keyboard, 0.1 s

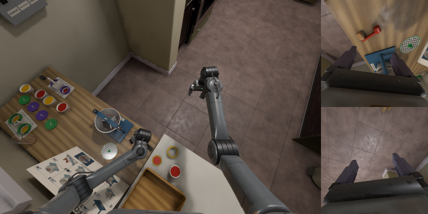R 239 743 382, 0 100 0, -100 0 4, 94. L -152 884 125, -30 95 10, -83 -21 -51, 94. Base. Camera 1013, 0 93 36, 100 0 0

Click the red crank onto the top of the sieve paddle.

L> d2 f6 s1 i4 q10
